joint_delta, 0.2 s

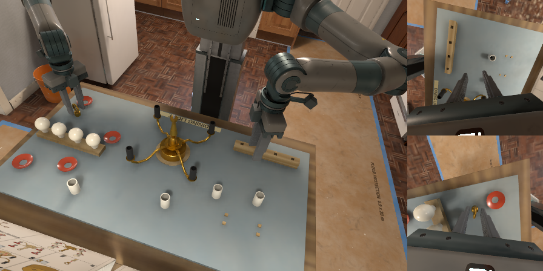R joints 71 66 -85 114 -102 82 -21, 512 -387 44, 0 0 -100, -94 35 0, 32. L joints 86 49 -82 111 -91 95 -8, 569 262 171, 0 0 -100, 94 35 0, 44. Torso joints 786. Base. Camera 1111 212 757, -67 -13 -73, -30 95 10

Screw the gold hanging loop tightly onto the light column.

R500500500499501500499474 B500500500
